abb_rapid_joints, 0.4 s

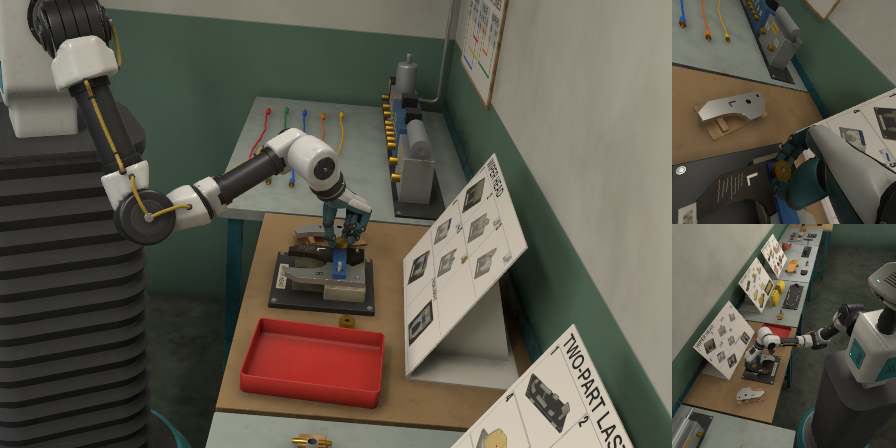R joints 9 24 106 32 -78 -10, 480 -313 78, -1 -1 -100, 95 30 -1, 21, tips 16 28 124, 24 64 125, 6 65 125, -10 41 56, -22 42 51. Torso joints 435. Base. Camera -193 -1529 764, 43 80 -42, 89 -44 9
MoveAbsJ [9.4,24.0,105.9,31.9,-77.8,-9.8], vmax, fine, tool0;
g_MoveTo 21.4;
Set_thumb [16.0,28.4,123.8];
Set_index [23.9,64.4,124.5];
Set_middle [5.9,65.2,124.5];
Set_ring [-9.6,41.5,56.5];
Set_little [-21.8,41.7,51.2];
Set_torso [434.6];
Set_base [0.0,0.0,0.0];

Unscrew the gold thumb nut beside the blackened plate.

MoveAbsJ [23.6,28.9,87.2,62.6,-95.2,-60.9], vmax, fine, tool0;
g_MoveTo 6.3;
Set_thumb [13.7,42.1,119.9];
Set_index [22.8,60.2,123.3];
Set_middle [5.5,59.1,122.1];
Set_ring [-10.6,42.4,55.6];
Set_little [-21.5,41.7,51.0];
Set_base [-0.1,0.0,0.0];
